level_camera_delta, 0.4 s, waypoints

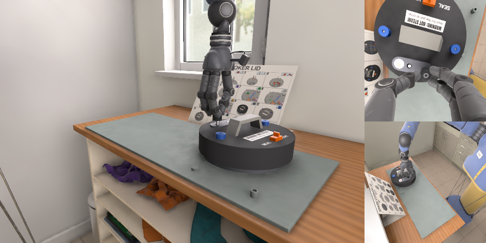R 104 148 654, -1 100 -2, -69 -2 -73, 18, tips 0 -22 177, 15 19 178, -15 17 178. Base. Camera 278, 0 27 96, 100 1 0

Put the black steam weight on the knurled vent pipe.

R501509498500500500485t500505499i500496500m500497499 B500500500
